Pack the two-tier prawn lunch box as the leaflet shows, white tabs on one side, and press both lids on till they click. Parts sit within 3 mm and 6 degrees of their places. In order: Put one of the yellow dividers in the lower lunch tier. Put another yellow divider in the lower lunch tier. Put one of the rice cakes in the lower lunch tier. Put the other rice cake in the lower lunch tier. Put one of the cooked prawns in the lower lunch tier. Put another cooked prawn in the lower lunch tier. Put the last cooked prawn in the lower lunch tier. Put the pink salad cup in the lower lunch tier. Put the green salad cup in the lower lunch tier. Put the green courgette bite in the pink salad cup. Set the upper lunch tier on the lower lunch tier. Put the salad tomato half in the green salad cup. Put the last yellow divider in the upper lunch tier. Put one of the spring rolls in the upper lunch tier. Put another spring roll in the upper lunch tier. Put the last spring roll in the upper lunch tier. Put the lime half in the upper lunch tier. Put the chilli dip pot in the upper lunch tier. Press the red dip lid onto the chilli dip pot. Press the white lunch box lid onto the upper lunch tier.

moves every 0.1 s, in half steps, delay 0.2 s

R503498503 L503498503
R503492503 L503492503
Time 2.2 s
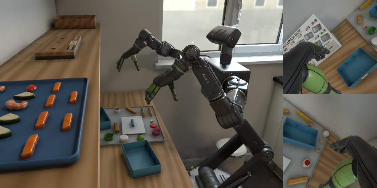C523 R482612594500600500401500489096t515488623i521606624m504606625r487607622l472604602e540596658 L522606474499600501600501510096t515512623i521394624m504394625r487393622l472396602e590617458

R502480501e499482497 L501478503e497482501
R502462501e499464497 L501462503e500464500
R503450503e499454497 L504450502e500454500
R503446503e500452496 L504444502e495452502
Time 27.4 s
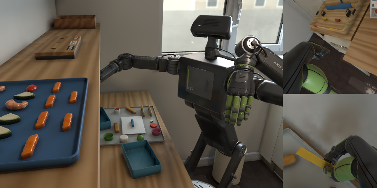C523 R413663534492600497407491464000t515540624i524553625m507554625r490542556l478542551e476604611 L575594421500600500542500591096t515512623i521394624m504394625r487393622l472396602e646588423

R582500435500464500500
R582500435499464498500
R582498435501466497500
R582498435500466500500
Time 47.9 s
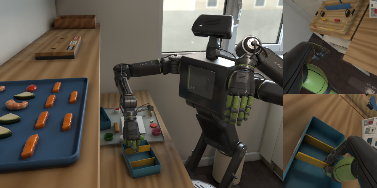C523 R496675479501600500516499401000t515538624i524550626m507553624r490543556l478542551e473611576 L575594421500600500542500591096t515512623i521394624m504394625r487393622l472396602e647587423

hold
R499500503
R499506503
R499514503
R499518503
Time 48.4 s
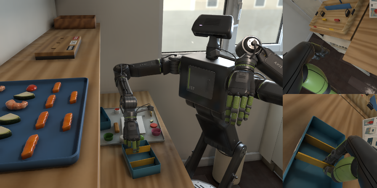C523 R496675479501600500516499401000t515538624i524550626m506554625r490543556l478542551e473611576 L575594421500600500542500591096t515512623i521394624m504394625r487393622l472396602e647587423

R499518503
R499518503
R499516503
R499510503
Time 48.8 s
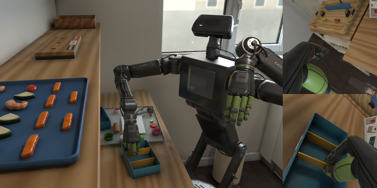C523 R496679479501600500516499401000t515538624i524550626m506554625r490543556l478542551e474614575 L575594421500600500542500591096t515512623i521394624m504394625r487393622l472396602e647587423

hold
hold
Rt502509497i500499500m500497499
Rt501503499i500500501m500499500
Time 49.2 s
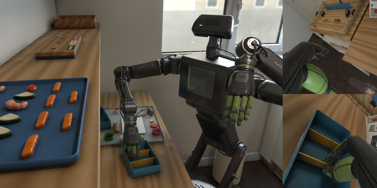C523 R495681479501600499516499401000t515538624i524550626m506554625r490543556l478542551e474614575 L575594421500600500542500591096t515512623i521394624m504394625r487393622l472396602e647587423

Rt500499500i500501500m500501500
Rt500496500i500503500m500503499
Rt500495500i500506501m500505499
Rt500493500i500513500m500507500r500498504l501498502
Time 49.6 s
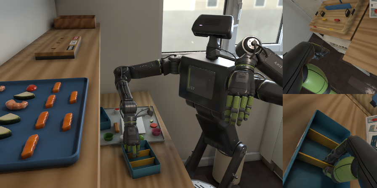C523 R495681479501600499516499401002t515536624i524551626m506555625r490543556l478542551e474614575 L575594421500600500542500591096t515512623i521394624m504394625r487393622l472396602e647587423

Rt500497500i500515499m500504501r500499503l500499503
Ri500510499r500498507l501498506
Rt500502500i500501499r500500504l500499503
Ri500497500r500500504l501498503
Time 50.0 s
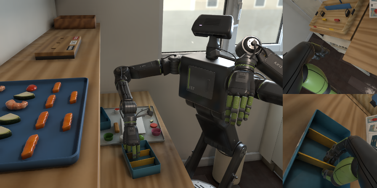C523 R495681479501600500516499401016t515531624i524564625m506561625r490541560l478540554e474615575 L575594421500600500542500591096t515512623i521394624m504394625r487393622l472396602e647587423

Rt500501500r500500502l500499503
Rr500500502
Rr500500502
R501494502
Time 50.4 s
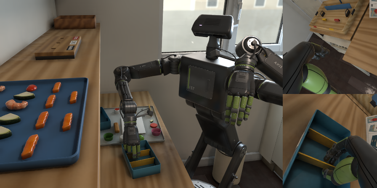C523 R495681479501600500516499401014t515533624i524561625m506561625r490541564l478539559e474615575 L575594421500600500542500591096t515512623i521394624m504394625r487393622l472396602e647587423

R501472502r500499501e496480498
R501448502
R502436503
R502440503
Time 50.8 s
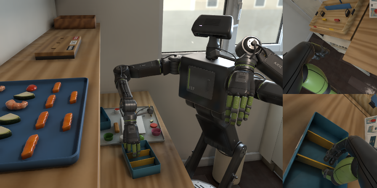C523 R495676479501600499516499401013t515533624i524561625m506561625r490540566l478539559e473611576 L575594421500600500542500591096t515512623i521394624m504394625r487393622l472396602e646588423

R501464502
hold
R499496503
R499498503
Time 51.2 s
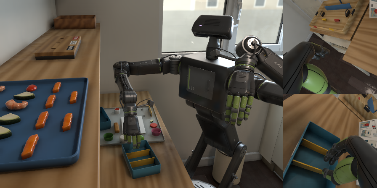C523 R496668479501600499516499401013t515533624i524561625m506561625r490540566l478539559e473607576 L575594421500600500542500591096t515512623i521394624m504394625r487393622l472396602e646587423

hold
Rt500495501i500506502m499497498
Rt499482503i498521503m499486485
Rt500467501i496534501m499481466
Rt500462498i492536497m500487457
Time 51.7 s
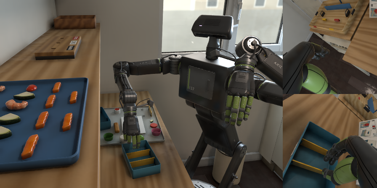C523 R495668479501600500516499401017t515530625i524565627m506559624r490540566l478539559e473607576 L575594421500600500542500591096t515512623i521394624m504394625r487393622l472396602e646587423

Rt501472496i494524495m501497468
Ri496511497m501501484
Rm500501494
Rm500501498
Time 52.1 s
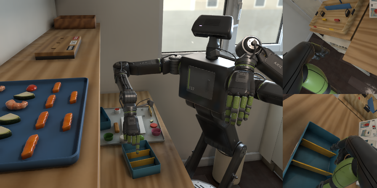C523 R495668479501600500516499401064t515493624i517602625m506542580r490540566l478539559e473607576 L575594421500600500542500591096t515512623i521394624m504394625r487393622l472396602e646587423

hold
hold
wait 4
R496490509501492502500t500505501i499490502
R491482520502484506500t500511501i499481502
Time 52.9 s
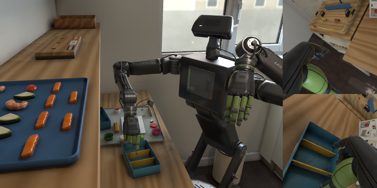C523 R495668479501600500516499401072t515488623i516606623m506544574r490540566l478539559e473607576 L575594421500600500542500591096t515512623i521394624m504394625r487393622l472396602e646587423

R485486528501476509500t500515501
R482496535502470511500t500513500i500488500
R479500537500468512500t500512500i500496500
R477498538499468513500t500506500i500496500
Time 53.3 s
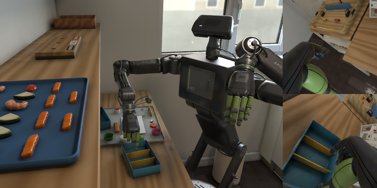C523 R493666483497600500526501404053t515499624i515589626m506544574r490540566l478539559e472606579 L575594421500600500542500591096t515512623i521394624m504394625r487393622l472396602e646587423

R479498537499468513500t500506500i500496500
R479500537500468512500t500502500i500498500e501494523
R480500539499468510500t500507500i501494500m500500498r500500498l501501499
R480498539498468511500t500501500i500498500m500500499r499500500l501500500
